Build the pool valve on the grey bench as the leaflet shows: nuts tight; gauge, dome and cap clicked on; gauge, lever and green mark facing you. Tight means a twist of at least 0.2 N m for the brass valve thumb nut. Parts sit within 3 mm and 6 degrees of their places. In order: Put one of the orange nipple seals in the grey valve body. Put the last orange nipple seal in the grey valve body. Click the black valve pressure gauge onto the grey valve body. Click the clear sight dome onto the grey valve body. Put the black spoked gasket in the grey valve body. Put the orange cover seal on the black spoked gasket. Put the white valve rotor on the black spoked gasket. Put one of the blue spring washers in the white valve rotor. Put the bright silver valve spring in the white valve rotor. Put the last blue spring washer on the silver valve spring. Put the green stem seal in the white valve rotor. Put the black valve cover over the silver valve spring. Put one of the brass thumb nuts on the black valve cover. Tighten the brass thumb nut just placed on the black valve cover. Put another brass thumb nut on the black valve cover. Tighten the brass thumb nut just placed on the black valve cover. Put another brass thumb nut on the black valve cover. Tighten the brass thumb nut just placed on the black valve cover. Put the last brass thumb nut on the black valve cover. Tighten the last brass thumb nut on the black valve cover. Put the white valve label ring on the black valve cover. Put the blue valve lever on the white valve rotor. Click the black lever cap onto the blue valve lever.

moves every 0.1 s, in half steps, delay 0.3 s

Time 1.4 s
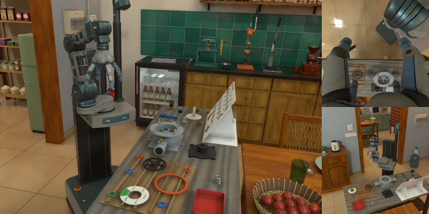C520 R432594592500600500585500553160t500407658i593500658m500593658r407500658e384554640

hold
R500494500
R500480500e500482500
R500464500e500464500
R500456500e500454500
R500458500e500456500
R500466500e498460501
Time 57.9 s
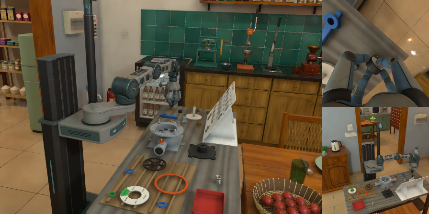C520 R528665727500600500535500594048t500467658i517500658m500533658r480500658e491595665

Rt500523489i466500477m500466482r532500478
Rt500521490i467500478m500468483r530500480
R500494500t500521490i467500477m500468483r530500480
R500486500m500467482r531500479
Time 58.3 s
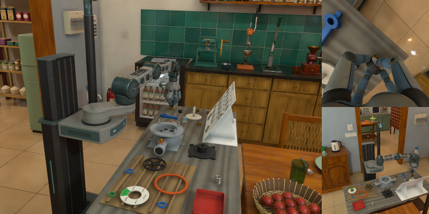C520 R528665727500600500535500594043t500469657i516500658m500531657r482500657e491595665

R500472500t500521490i466500476
R500456498t500522490i465500475m500466481r532500478
R500448498m500465481
R500456500t500523489i464500474m500465480r533500477
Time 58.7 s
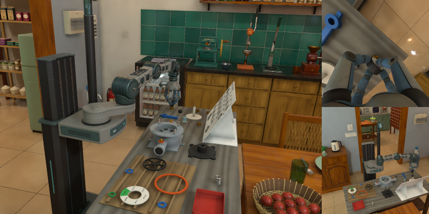C520 R528664727500600500535500594042t500470656i515500658m500530657r483500657e491595665

R500472500
R498488500
hold
hold
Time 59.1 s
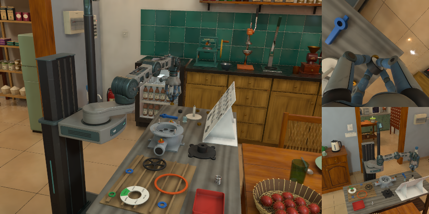C520 R528656727500600500535500594042t500470656i515500658m500530657r483500657e490591666

hold
R500496484
R498494464
R499488432e511464426
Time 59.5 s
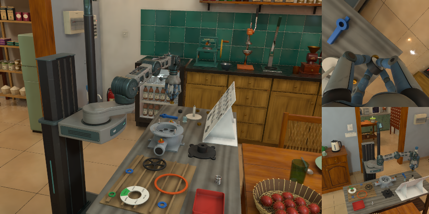C520 R528653727500600500535500594041t500470656i515500658m500530657r483500657e490590666

R495484408500498500500e507458402
R493482394500496500500e499448392
R491482390500496502500
R491482390500496502500
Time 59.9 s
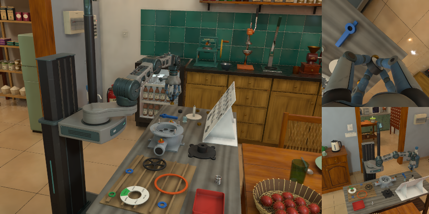C520 R528652717500600500535500594041t500470656i515500657m500530657r483500657e491585657

R493482390500496502500
R493482390500496502500
R493482390498496502500
R493482390498494502500
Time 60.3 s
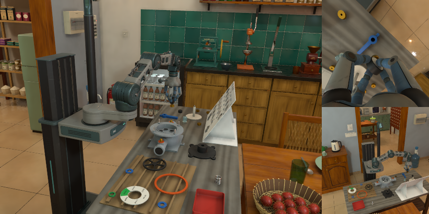C520 R527649697501600500533499594041t500470656i515500657m500530657r483500657e490574635

R493482390
R493482390500496502500e475468412
R493484390500496502500e471474416
R493484390498496502500
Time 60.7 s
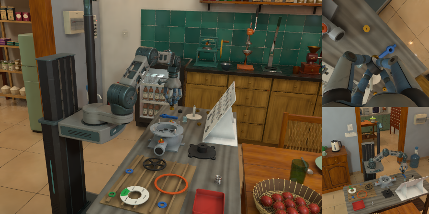C520 R525645671501600500529499596041t500470656i515500657m500530657r483500657e485564615

R493486392498496500500
R495488396i463500473m499465480
R495490402500498502500
R495494420
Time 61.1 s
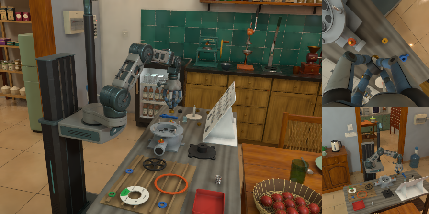C520 R523642650500600501527499596041t500470656i515500657m500530657r483500657e479557597

R497500438498498502500
R498506462498498500500
R500510480t500522490m499465481
R500506492m499465481r532500478
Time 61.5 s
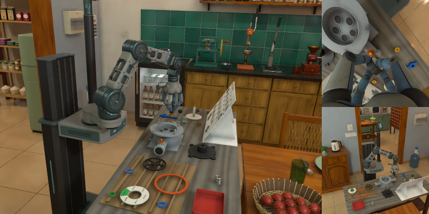C520 R522640628500600501525499597041t500470656i515500657m500530657r483500657e472552583

Rm499465480
Rm499465480
Rm499465480
R500500500m499465480
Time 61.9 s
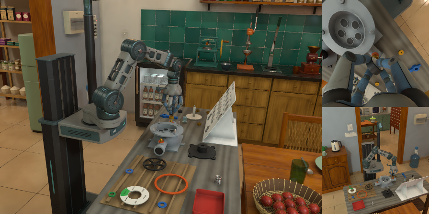C520 R522642624500600500524500597041t500470656i515500657m500530657r483500657e471551580

Rm499465480
Ri463500472m498465480
Rm498465480
Rm498465480
R498502500m498465480
R498506500m498465480
R498512500m498465480
R498516500m498465480
R500522500m498465480
R500530500m498465480
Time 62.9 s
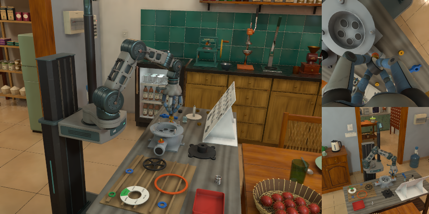C520 R522642624500600500524500597041t500470656i515500657m500530657r483500657e471551580

R500532500m498465480
R498528500m498465480
R498530500t500523489i465500475r533500477
hold
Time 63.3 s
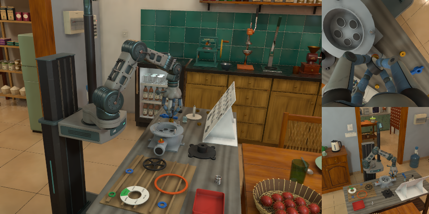C520 R522647624500600500524500597041t500470656i515500657m500530657r483500657e472552581

hold
R498518498
R498508498
R498500500
R498494500
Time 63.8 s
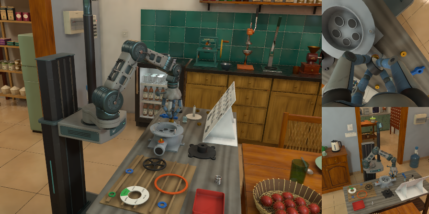C520 R522648624501600501525499597041t500470656i515500657m500530657r483500656e472553582

hold
R496494500
hold
hold
R498496500t500512495i481500489m500481492r518500490
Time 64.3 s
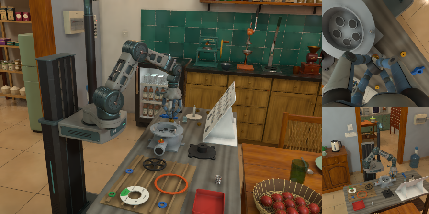C520 R522648624500600500524500597041t500470656i515500657m500530657r483500657e472552581

R498500500t500501500i499500500m500501500r500500499
Rt500498500i502500500m500502500r498500500
Rt500496500i504500500m500504500r496500500
Rt500489500i516500499m500510500r484500500
Rt500484501i527500499m500515500r475500500
Rt500490501i522500500m500510500r479500500
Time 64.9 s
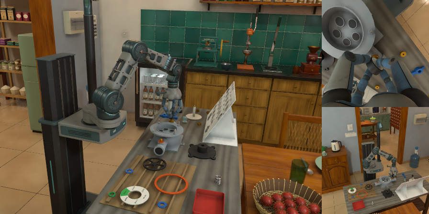C520 R522648624500600500524500597045t500468657i517500658m500532657r481500657e472552581

Rt500499501i513500500m500502500r489500500
Rt500504500r498500500
R500492500t500504500
R500478500
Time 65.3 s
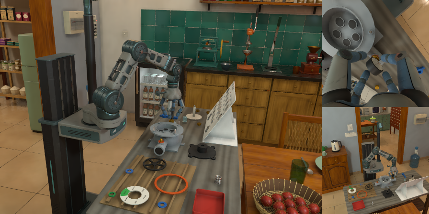C520 R522648624500600500524500597068t500456657i534500657m500542657r464500657e472552581

R502462504
R508446512
R516446524
R526460540e522510524
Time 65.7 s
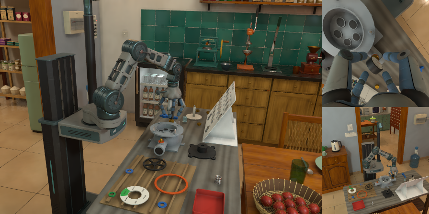C520 R522646624500600500524500597065t500458657i541500658m500542657r458500657e472552581

R536484554e536524540
R541504564
R547522572
R549534576
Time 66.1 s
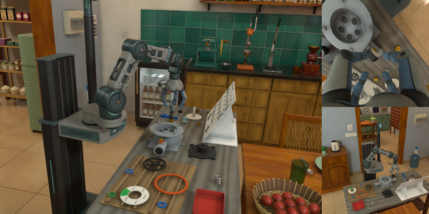C520 R525635629500600500525500597064t500459657i541500658m500542657r459500657e473551583

R551544578
R549550576
R545554570
R539556562
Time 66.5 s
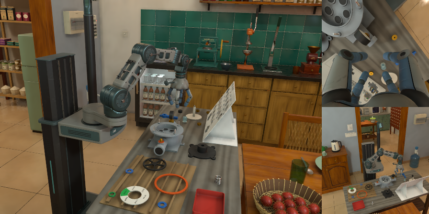C520 R533638642499600500524500597064t500459657i541500658m500542657r459500657e484558595

R530554548
R520552530
R510542516
R506528506
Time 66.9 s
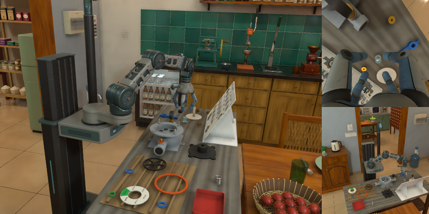C520 R544650659499600500524501597064t500459657i541500658m500542657r459500657e495568609

R502514502
R500506498500500500500
hold
hold
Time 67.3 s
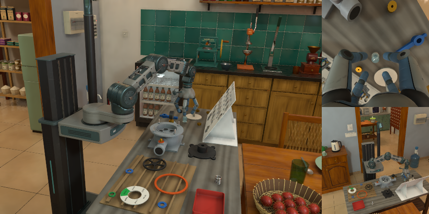C520 R547659664500600500524500597064t500459657i541500658m500542657r459500657e498574614

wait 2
R500514502t500505500i495500500m500491500r505500500e500512500
R500530502e502518502
R498542502t500505500i495500500m500496500e502522502
R498546500t500505500i495500500m500496500r505500500e504520504
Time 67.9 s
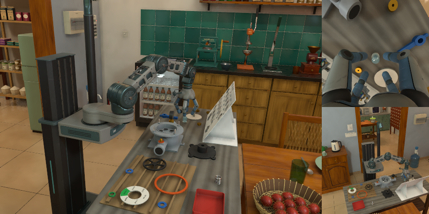C520 R547660663500600500524500597064t500459657i541500658m500542657r459500657e498574614

R500538500t500504500i495500500r504500500
R502526500t500503499i495500499m500495499r505500499
Rt500510496i484500494m500483494r516500494
R500504498t500504499i494500498m500495498r505500498
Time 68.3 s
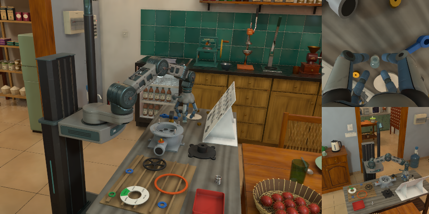C520 R547667664500600500524500597052t500464657i536500657m500535657r464500657e499578615

Rt500508498i488500496m500489496r512500496
Rt500495502i508500503m500509503r493500503
Rt500495502
hold
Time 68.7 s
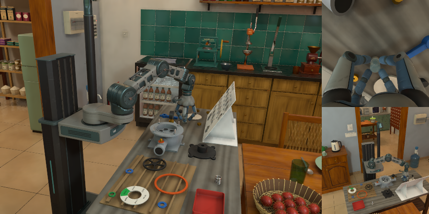C520 R547671664500600500524500597036t500471655i527500655m500526655r473500655e500580616

hold
Rm500502501r498500501
hold
Rt500505500i496500500m500496500r504500500
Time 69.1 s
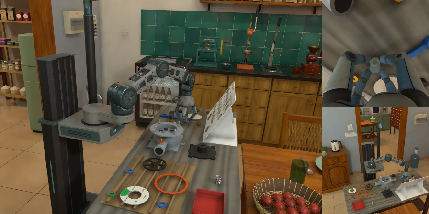C520 R547671664500600500524500597042t500469657i530500656m500530656r470500656e500580616

Rm500496500
Ri496500500m500496500r505500500
Rt500505500i496500500m500496500r504500500
Rt500505500i496500500m500496500r504500500
Rt500505500i496500500m500496500r504500500
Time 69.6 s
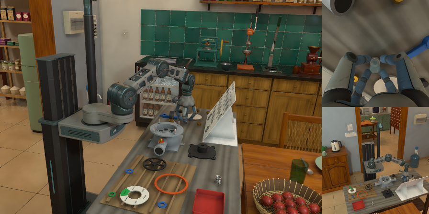C520 R547671664500600500524500597039t500472657i529500657m500530657r471500657e500580616

Rt500505500i496500500m500496500r504500500
Rt500505500i496500500m500496500r504500500
Rt500505500i496500500m500496500r504500500
Rt500500499i496500500m500501500r504500500
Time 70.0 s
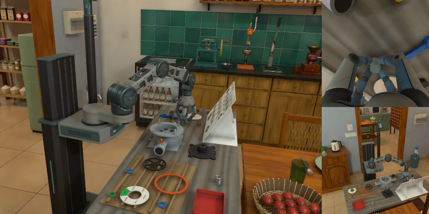C520 R547671664500600500524500597029t500477657i525500657m500525657r475500657e500580616

Rt500501500i499500500m500499500r501500500
Rt500510495i487500493m500485493r513500493
Rt500519490i474500485m500472485r526500485
Rt500525485i465500477m500464477r535500477
R500494500i467500478r533500478
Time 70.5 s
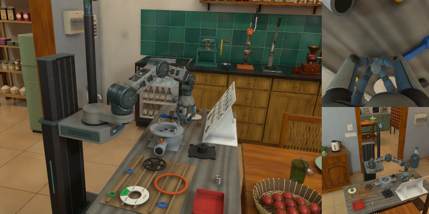C520 R547671664500600500524500597026t500480658i522500658m500524658r478500658e500580616

R500486500
R498474500t500522487
R498458500
R500452500
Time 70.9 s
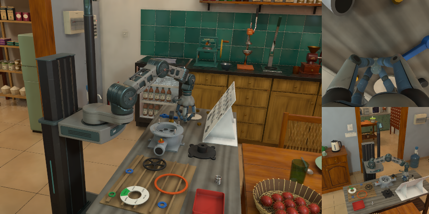C520 R547670664500600500524500597021t500482656i520500656m500522657r480500656e500580616

R500458500
R500472500
hold
hold
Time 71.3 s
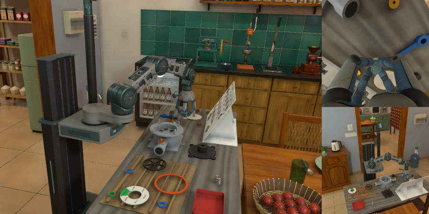C520 R547662664500600500524500597021t500482656i520500656m500522657r480500656e499576615

hold
R500482500
R500462498
R498440494
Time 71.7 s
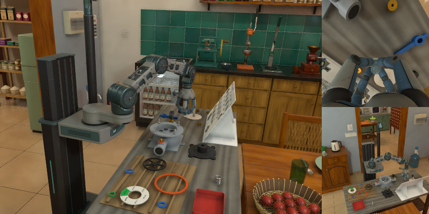C520 R547659664500600500524500597021t500482656i520500656m500522657r480500656e498575614

R494424488
R490422476
R486430464500500500500
R480438450e472466454
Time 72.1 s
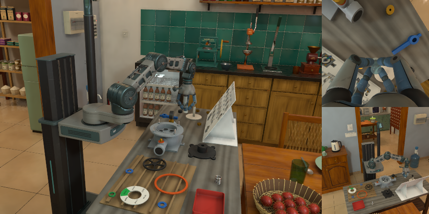C520 R547650663500600500524500597021t500482656i520500656m500522657r480500656e497571613

R475446436e467470442
R469456420e459462432
R465468410e453460426
R463482404
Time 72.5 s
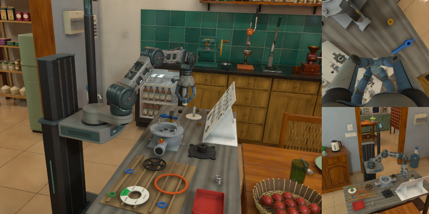C520 R544637656500600500524500597021t500482656i520500656m500522657r480500656e492563606

R461492398
R459498396
R457504396
R457508396
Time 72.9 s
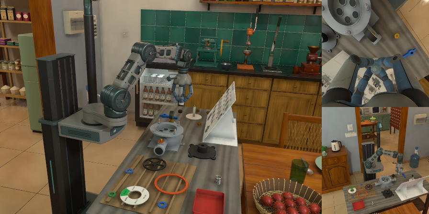C520 R536630635501600500524499597021t500482656i520500656m500522657r480500656e482555591

R459508394t500522488i468501479m500464477r533501478
R459508394
R459508394
R459510396
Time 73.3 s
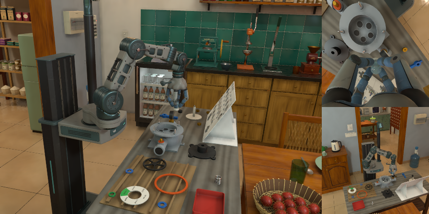C520 R527631613500600500524499597021t500482656i520500656m500522657r480500656e470549575

R459512396
R459518396
R459522398
R463530406
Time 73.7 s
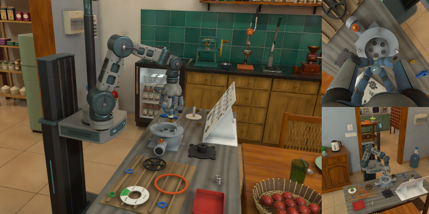C520 R519633593500600501524499597021t500482656i520500656m500522657r480500656e457545563

R467536416
R475540438
R484542460e494512494
R492536480e502512498
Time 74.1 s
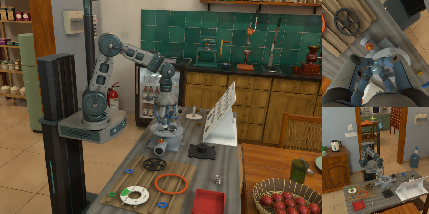C520 R510639569500600501524499597021t500482656i520500656m500522657r480500656e447543555

R496524494
R502512500
hold
R498500500500500498500
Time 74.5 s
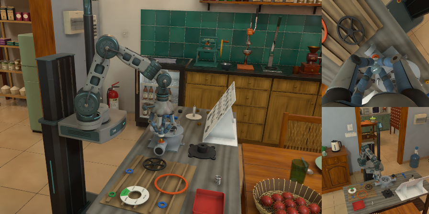C520 R506647562500600500524500597021t500482656i520500656m500522657r480500656e445545553

hold
hold
hold
R502504500
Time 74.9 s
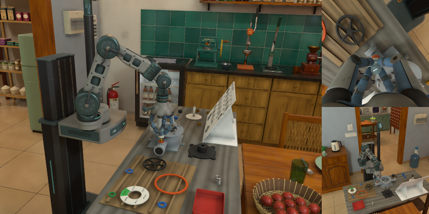C520 R506648562500600500524500597021t500482656i520500656m500522657r480500656e446545553

R502508500500500502500t500521488i468501479m500464476r533501478
R502514500i468501479r533501478
R500518500i468501479r533501478
R500524500i468501479r533501478
R500528500i468501479r533501478
